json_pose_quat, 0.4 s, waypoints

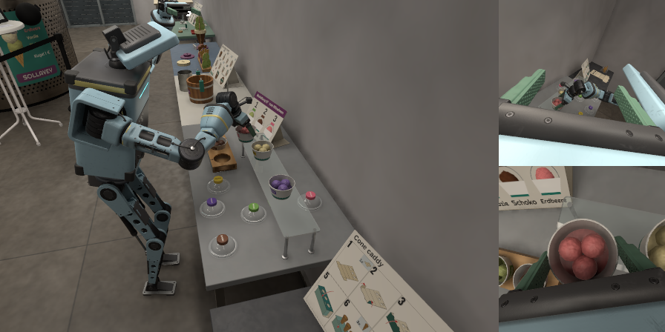R 556 17 192, 41 29 -87, 59 -81 1, 97. L 300 329 652, 56 -82 -8, -82 -57 10, 110. Base. Camera 491 -1305 915, 5 82 -58, 100 -6 0
{"right": {"position": [0.556, 0.017, 0.192], "rotation": [0.076, -0.918, -0.299, -0.247], "gripper": 0.097}, "left": {"position": [0.300, 0.329, 0.652], "rotation": [0.346, 0.665, -0.311, 0.584], "gripper": 0.110}, "base": [0.000, 0.000, 0.000]}

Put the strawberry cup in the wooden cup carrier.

{"right": {"position": [0.469, 0.025, 0.168], "rotation": [0.085, -0.912, -0.319, -0.242], "gripper": 0.094}}
